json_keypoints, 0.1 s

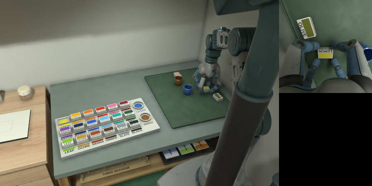R 536 -287 27, 0 0 -100, 88 47 0, 54, tips 0 -36 157, 36 0 158, 0 36 158, -36 0 158. Base. Camera -250 427 774, 72 -31 -62, -39 -92 0
{"arm": {"points": [535.5, -286.9, 146.6, 503.2, -304.5, 26.6, 568.1, -269.6, 26.6], "thumb": [0.0, -36.3, 157.4], "index": [36.4, 0.0, 157.8], "middle": [0.0, 36.5, 157.6], "ring": [-36.5, 0.0, 157.7]}, "base": [0.0, 0.0, 0.000]}

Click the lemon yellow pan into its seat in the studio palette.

{"arm": {"points": [535.1, -286.9, 146.6, 507.2, -302.2, 26.6, 563.6, -271.9, 26.6], "thumb": [0.0, -31.3, 157.4], "index": [30.4, 0.0, 157.8], "middle": [0.0, 31.5, 157.6], "ring": [-30.5, 0.0, 157.7]}}
